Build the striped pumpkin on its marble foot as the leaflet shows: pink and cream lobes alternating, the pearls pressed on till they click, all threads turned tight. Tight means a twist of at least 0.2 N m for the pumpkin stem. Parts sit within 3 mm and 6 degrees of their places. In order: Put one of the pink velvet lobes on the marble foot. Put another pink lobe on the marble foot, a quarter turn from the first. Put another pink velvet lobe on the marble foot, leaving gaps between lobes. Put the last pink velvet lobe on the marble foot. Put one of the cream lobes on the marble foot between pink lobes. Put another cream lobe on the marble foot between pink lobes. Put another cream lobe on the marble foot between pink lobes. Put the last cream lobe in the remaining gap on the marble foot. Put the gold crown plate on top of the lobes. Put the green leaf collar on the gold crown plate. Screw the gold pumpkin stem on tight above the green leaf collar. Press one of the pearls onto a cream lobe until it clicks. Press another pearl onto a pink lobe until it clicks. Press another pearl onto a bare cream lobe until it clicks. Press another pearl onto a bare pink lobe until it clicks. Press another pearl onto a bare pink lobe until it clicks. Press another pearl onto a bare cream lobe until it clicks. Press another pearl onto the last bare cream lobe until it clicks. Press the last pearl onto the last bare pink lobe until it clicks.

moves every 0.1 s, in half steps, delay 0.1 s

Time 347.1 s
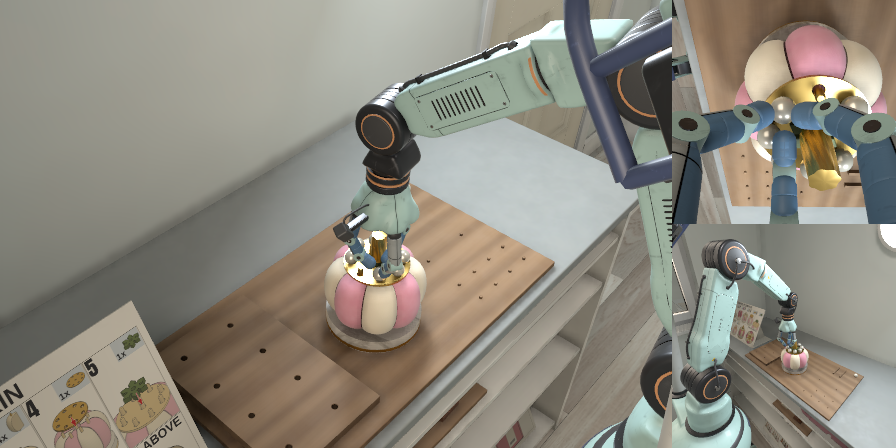C540 R520703466500600500468500595016t500483646i514508646m487508646e583596425

R500510500t500504501i497498501m503498501
R500510500t500504498i495497497m505497497
R500512500t500512494i485491491m515491491
R500514500t500507496i491495495m509495495
R500516500t500505498i494497497m506496497
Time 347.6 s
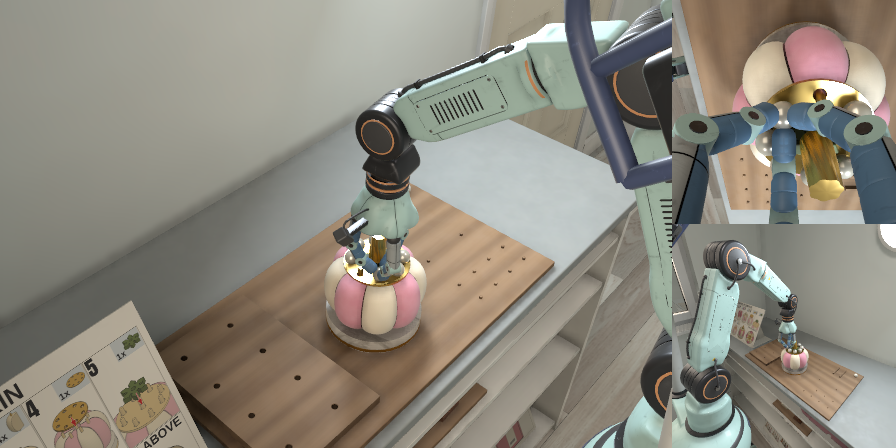C540 R520705466499600500468500595008t500488646i510506646m489506646e582596425

R500520500
R500522500
R499500502
hold
hold
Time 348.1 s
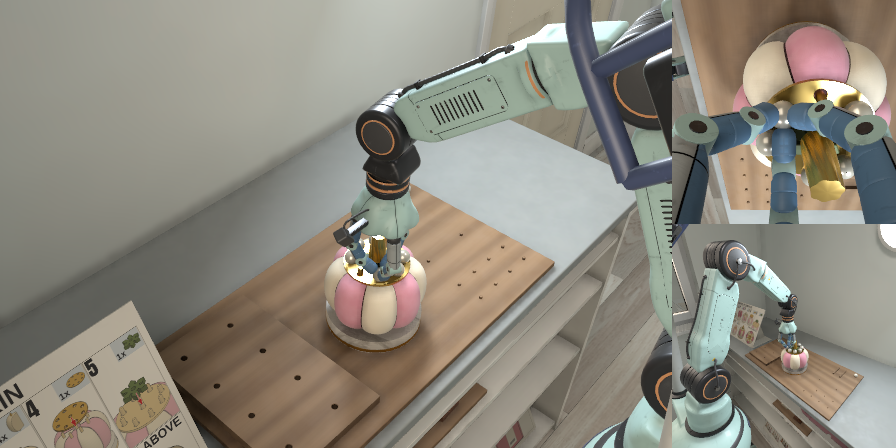C540 R520704466500600500468500595008t500487646i510505645m490505646e582596425

Rm506498498
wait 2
R500482500t500504498i497498498m504498498
R500458500t500501500i499500500m501500500
R499432502t500493501i507504501m493504501
R503422511t500484502i515509502m485509502
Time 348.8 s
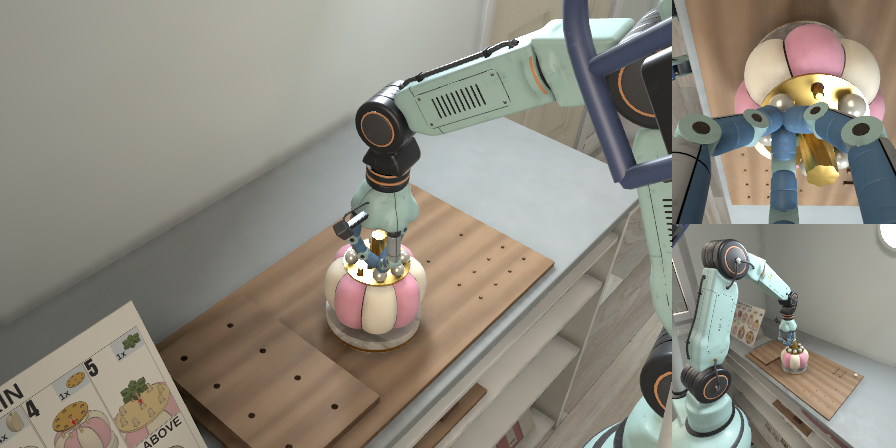C540 R520700466500600500468500595002t500490645i507504644m493504645e584595424

R510456551500498500500t500485501
R517502592501496498500i510506501
R519536614501496498500m495503500
R520548618500496500500
R523552615500496500500
